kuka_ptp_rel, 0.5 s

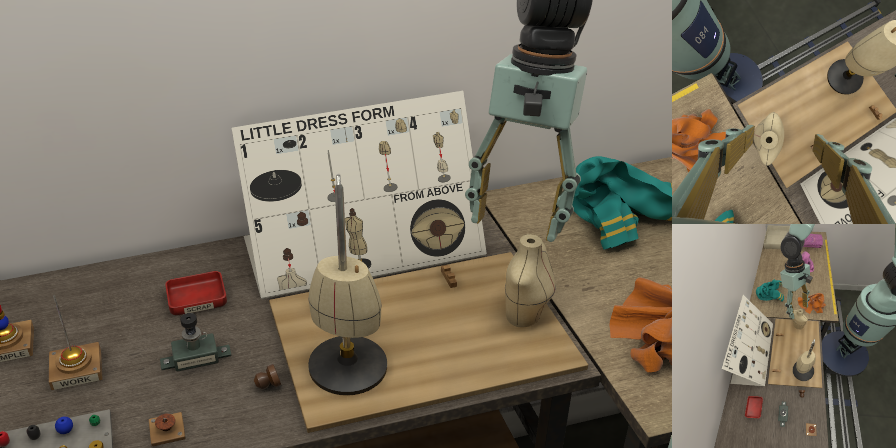R joints 31 25 130 18 35 29, 494 -214 204, -4 22 -97, 97 24 2, 106. Torso joints 145. Camera -20 800 1009, 53 -61 -59, -77 -63 -4

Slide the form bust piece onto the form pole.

PTP_REL {A1 3.24, A2 -0.15, A3 1.18, A4 -1.36, A5 -1.76, A6 -1.94}
